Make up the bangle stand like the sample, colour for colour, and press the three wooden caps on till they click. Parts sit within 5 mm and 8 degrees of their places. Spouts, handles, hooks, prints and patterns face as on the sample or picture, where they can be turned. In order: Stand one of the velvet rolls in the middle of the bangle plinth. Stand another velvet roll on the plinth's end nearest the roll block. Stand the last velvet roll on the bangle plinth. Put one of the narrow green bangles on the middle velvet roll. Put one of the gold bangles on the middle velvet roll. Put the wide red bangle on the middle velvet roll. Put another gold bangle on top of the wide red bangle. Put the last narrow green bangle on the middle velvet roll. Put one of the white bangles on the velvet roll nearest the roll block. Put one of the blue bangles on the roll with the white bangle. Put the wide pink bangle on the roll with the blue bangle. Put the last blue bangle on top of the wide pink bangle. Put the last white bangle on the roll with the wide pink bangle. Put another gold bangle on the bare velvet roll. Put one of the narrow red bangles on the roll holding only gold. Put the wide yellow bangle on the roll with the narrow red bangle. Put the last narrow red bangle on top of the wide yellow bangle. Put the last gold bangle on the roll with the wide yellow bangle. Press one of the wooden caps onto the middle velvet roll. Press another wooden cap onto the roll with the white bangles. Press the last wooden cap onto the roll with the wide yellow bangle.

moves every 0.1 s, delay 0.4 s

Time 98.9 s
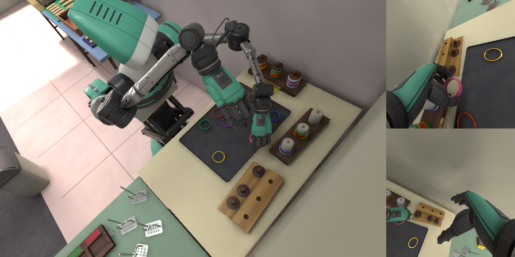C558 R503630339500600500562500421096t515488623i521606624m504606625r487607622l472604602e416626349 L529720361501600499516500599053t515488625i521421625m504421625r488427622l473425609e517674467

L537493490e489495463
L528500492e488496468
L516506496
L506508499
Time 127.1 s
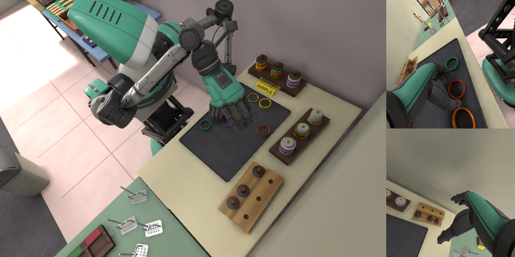C558 R503630339500600500562500421096t515488623i521606624m504606625r487607622l472604602e416626349 L485736414501600499555500583069t515496624i521411626m504411625r488410622l472409608e503672515

L500515500500500501500t500495500r500505500
L500516500t500495500i500504500m500505500r500505500l500505500
L499512500t500495500i500505500m500505500r500505500l500504500
L500506500t500495500m500505500r500505500l500504500
L500503501i500505500m500505500r500505500l500504500
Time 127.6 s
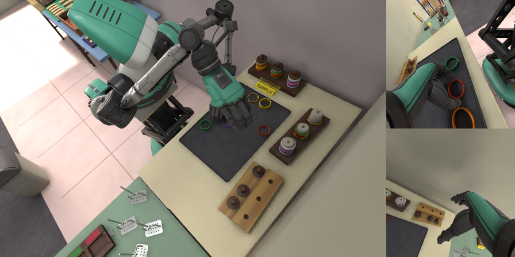C558 R503630339500600500562500421096t515488623i521606624m504606625r487607622l472604602e415626349 L485739414501600499555500583063t515492624i521414626m504414625r488414622l472416609e503673515

Li500505500r500505500l500504500
L500502501t500495500m500505500r500505500l500504500
L501498501t500499500i499500500m500505500r500505500l500505500
L502492500t500497500i500501500m501500500r500502500l501500500
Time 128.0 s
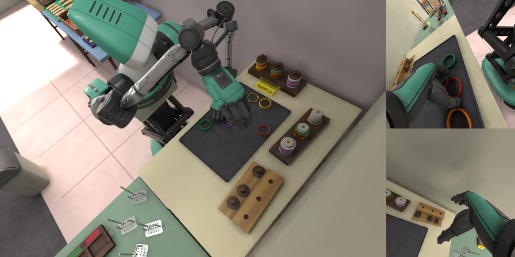C558 R502630339500600500562500421096t515488623i521606624m504606625r487607622l472604602e415626349 L484742413501600499556501583056t516490624i521419626m504418625r488420622l472421609e504674514

L510482497500496500500t500494500i500502500l500499500
L521476494500491500500
L535476490500487500500i500503500m500502500r500501500
L545480488500485500500
